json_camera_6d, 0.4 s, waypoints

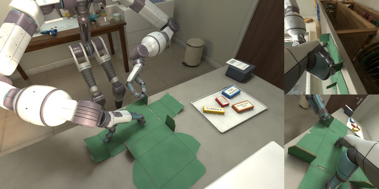R -86 176 740, 8 74 67, 86 -39 34, 119, tips 21 -32 140, 29 147 141, 5 150 140. L 3 2 855, 53 84 -13, 79 -44 42, 0, tips 22 -49 152, 30 -67 155, 6 -66 153. Base. Camera 1420, -5 -72 -69
{"right": {"position": [-0.086, 0.176, 0.740], "rotation": [-0.509, -0.544, 0.667, 0.857, -0.390, 0.336], "gripper": 0.119, "thumb": [0.021, -0.032, 0.140], "index": [0.029, 0.147, 0.141], "middle": [0.005, 0.150, 0.140]}, "left": {"position": [0.003, 0.002, 0.855], "rotation": [-0.297, 0.325, 0.898, 0.793, -0.439, 0.421], "gripper": 0.000, "thumb": [0.022, -0.049, 0.152], "index": [0.030, -0.067, 0.155], "middle": [0.006, -0.066, 0.153]}, "base": [0.000, 0.000, 0.000]}

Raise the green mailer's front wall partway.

{"right": {"position": [-0.086, 0.180, 0.744], "rotation": [-0.510, -0.547, 0.664, 0.857, -0.386, 0.340], "gripper": 0.119, "thumb": [0.022, -0.030, 0.141], "index": [0.029, 0.144, 0.142], "middle": [0.005, 0.148, 0.141]}, "left": {"position": [0.008, 0.003, 0.842], "rotation": [-0.399, 0.128, 0.908, 0.798, -0.440, 0.413], "gripper": 0.000, "thumb": [0.026, -0.080, 0.138], "index": [0.028, -0.043, 0.144], "middle": [0.007, -0.056, 0.148]}, "base": [0.000, 0.000, 0.000]}
